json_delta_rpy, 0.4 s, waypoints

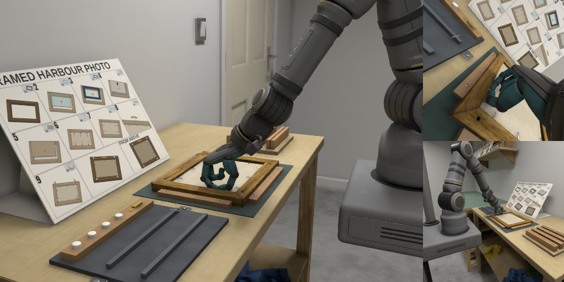R 423 155 12, 0 0 -100, 100 -1 0, 0, tips 14 33 91, 17 44 92, 5 37 55. Base. Camera 108 904 352, 39 -88 -27, -91 -40 0

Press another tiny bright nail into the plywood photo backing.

{"arm": {"position": {"x": 1.9, "y": -1.2, "z": 12.9}, "rotation": {"roll": 0.0, "pitch": -0.2, "yaw": -0.6}, "grip": 0.02, "thumb": {"thumb_x": 0.0, "thumb_y": -6.1, "thumb_z": -0.2}, "index": {"index_x": -1.2, "index_y": 8.0, "index_z": -0.1}, "middle": {"middle_x": 0.0, "middle_y": -0.1, "middle_z": 2.1}}, "base": {"forward": 0.0, "left": -0.2, "turn_left": 0.0}}
